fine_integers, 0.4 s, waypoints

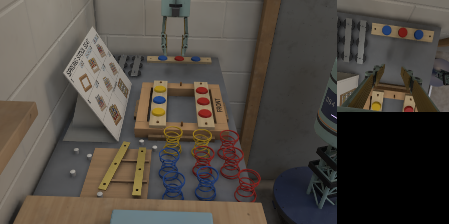R 705 -418 982, 0 2 -100, -96 29 0, 63. Base. Camera 1137 931 1575, -24 -80 -55, -96 28 2
70502,-41763,98250,-18610,25183,183,6321,0,0,0

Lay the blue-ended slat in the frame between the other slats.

63365,-55566,94899,-18812,25219,-30,6417,5,6,-1
